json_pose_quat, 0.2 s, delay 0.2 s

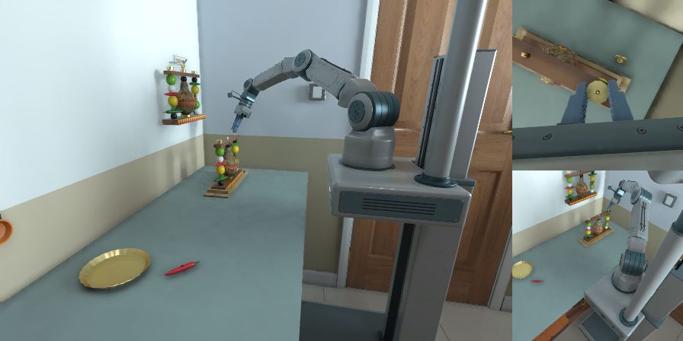R 616 -446 252, 36 21 -91, 51 -86 0, 25. Base. Camera 229 862 434, 20 -94 -28, -98 -21 1
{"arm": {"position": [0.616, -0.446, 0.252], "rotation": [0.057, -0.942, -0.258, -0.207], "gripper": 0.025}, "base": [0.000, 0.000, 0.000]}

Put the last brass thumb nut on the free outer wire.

{"arm": {"position": [0.616, -0.446, 0.241], "gripper": 0.001}}
